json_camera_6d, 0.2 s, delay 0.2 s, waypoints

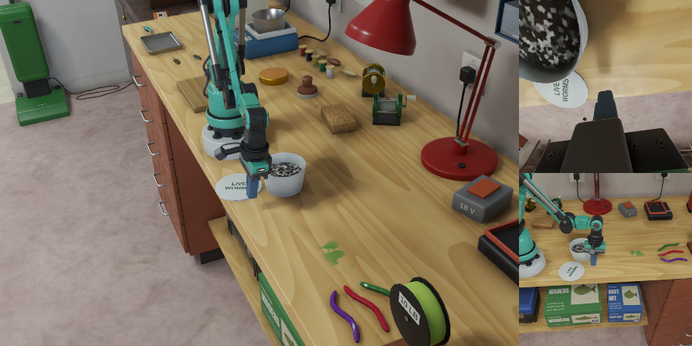R -16 39 1229, -5 79 61, 35 59 -73, 0. Camera 1632, -7 -83 -55
{"arm": {"position": [-0.016, 0.039, 1.229], "rotation": [0.934, -0.176, 0.310, 0.353, 0.585, -0.730], "gripper": 0.000}}

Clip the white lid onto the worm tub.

{"arm": {"position": [-0.041, 0.003, 1.298], "rotation": [0.888, -0.266, 0.375, 0.444, 0.706, -0.552], "gripper": 0.000}}
